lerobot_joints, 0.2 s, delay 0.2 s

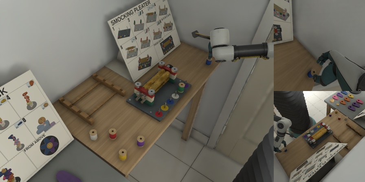R joints -12 44 88 -2 -90 109, 266 -623 72, -5 -17 -98, -25 -95 18, 40, tips 15 20 124, 24 74 126, 6 74 125, -10 40 66, -22 39 60. Torso joints 408. Base. Camera 536 402 789, 6 -70 -71, -99 -12 3
{"j1.pos": -11.9, "j2.pos": 43.8, "j3.pos": 87.6, "j4.pos": -1.6, "j5.pos": -89.8, "j6.pos": 109.3, "grip.pos": 41, "thumb_x.pos": 15.0, "thumb_y.pos": 19.8, "thumb_z.pos": 124.3, "index_x.pos": 24.1, "index_y.pos": 74.1, "index_z.pos": 125.7, "middle_x.pos": 6.3, "middle_y.pos": 74.5, "middle_z.pos": 125.5, "ring_x.pos": -10.0, "ring_y.pos": 40.1, "ring_z.pos": 65.9, "little_x.pos": -21.6, "little_y.pos": 39.2, "little_z.pos": 59.5, "t1.pos": 407.7, "forward.pos": 0.0, "left.pos": 0.0, "turn_left.pos": 0.0}

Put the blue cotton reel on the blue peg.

{"j1.pos": -10.4, "j2.pos": 40.7, "j3.pos": 83.5, "j4.pos": -4.7, "j5.pos": -86.9, "j6.pos": 108.6, "grip.pos": 41, "thumb_x.pos": 15.1, "thumb_y.pos": 19.4, "thumb_z.pos": 125.0, "index_x.pos": 24.1, "index_y.pos": 74.2, "index_z.pos": 125.7, "middle_x.pos": 6.2, "middle_y.pos": 74.0, "middle_z.pos": 125.4, "ring_x.pos": -10.1, "ring_y.pos": 40.3, "ring_z.pos": 65.6, "little_x.pos": -21.4, "little_y.pos": 38.8, "little_z.pos": 59.0, "t1.pos": 407.7, "forward.pos": 0.0, "left.pos": 0.0, "turn_left.pos": 0.0}
